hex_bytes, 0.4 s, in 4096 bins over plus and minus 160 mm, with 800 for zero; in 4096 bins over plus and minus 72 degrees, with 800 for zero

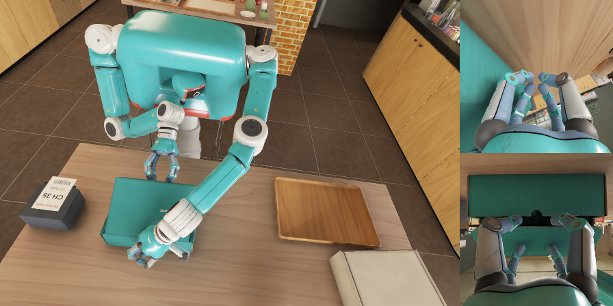R -136 668 457, -4 56 -83, 68 -59 -43, 63, tips 0 -38 123, 38 0 123, 0 38 123, -38 0 123. L -161 724 233, -56 81 -16, 40 10 -91, 11, tips 0 13 123, 13 0 123, 0 -11 122, -13 0 123. Base. Camera 1636, 10 75 66, 99 -13 0

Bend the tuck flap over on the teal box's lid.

7D88258D284A84E7F8801800800800800800800800800800800800800800800800800800800D9F8008008008008008008007DB807800800800800800800
